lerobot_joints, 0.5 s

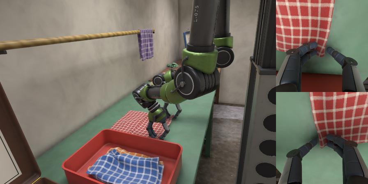R joints -4 -11 86 4 -114 7, 301 -197 19, 2 0 -100, 100 -4 2, 24, tips 0 -21 146, 12 20 147, -12 20 146. L joints -33 -1 76 20 -109 32, 310 31 19, 1 0 -100, -100 3 -1, 24, tips 0 21 146, 12 -20 146, -12 -20 146. Torso joints 782. Base. Camera 39 716 521, 44 -84 -33, -90 -43 -10
{"right_j1.pos": -4.2, "right_j2.pos": -10.9, "right_j3.pos": 86.0, "right_j4.pos": 4.4, "right_j5.pos": -113.8, "right_j6.pos": 6.7, "right_grip.pos": 19, "right_thumb_x.pos": 0.0, "right_thumb_y.pos": -21.1, "right_thumb_z.pos": 145.6, "right_index_x.pos": 11.5, "right_index_y.pos": 19.8, "right_index_z.pos": 146.6, "right_middle_x.pos": -11.5, "right_middle_y.pos": 20.3, "right_middle_z.pos": 146.5, "left_j1.pos": -33.1, "left_j2.pos": -0.8, "left_j3.pos": 75.7, "left_j4.pos": 20.0, "left_j5.pos": -108.8, "left_j6.pos": 31.9, "left_grip.pos": 19, "left_thumb_x.pos": 0.0, "left_thumb_y.pos": 21.1, "left_thumb_z.pos": 145.6, "left_index_x.pos": 11.5, "left_index_y.pos": -20.3, "left_index_z.pos": 146.5, "left_middle_x.pos": -11.5, "left_middle_y.pos": -20.0, "left_middle_z.pos": 146.4, "t1.pos": 781.8, "forward.pos": 0.0, "left.pos": 0.0, "turn_left.pos": 0.0}

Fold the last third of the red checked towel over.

{"right_j1.pos": -4.2, "right_j2.pos": -10.6, "right_j3.pos": 85.4, "right_j4.pos": 4.3, "right_j5.pos": -113.5, "right_j6.pos": 6.6, "right_grip.pos": 12, "right_thumb_x.pos": 0.0, "right_thumb_y.pos": -16.1, "right_thumb_z.pos": 145.6, "right_index_x.pos": 11.5, "right_index_y.pos": 15.4, "right_index_z.pos": 146.3, "right_middle_x.pos": -11.5, "right_middle_y.pos": 14.4, "right_middle_z.pos": 146.4, "left_j1.pos": -32.9, "left_j2.pos": -0.2, "left_j3.pos": 74.8, "left_j4.pos": 19.9, "left_j5.pos": -108.5, "left_j6.pos": 31.5, "left_grip.pos": 12, "left_thumb_x.pos": 0.0, "left_thumb_y.pos": 16.1, "left_thumb_z.pos": 145.6, "left_index_x.pos": 11.5, "left_index_y.pos": -15.9, "left_index_z.pos": 146.3, "left_middle_x.pos": -11.5, "left_middle_y.pos": -15.4, "left_middle_z.pos": 146.3, "t1.pos": 781.6, "forward.pos": 0.1, "left.pos": -0.1, "turn_left.pos": 0.0}
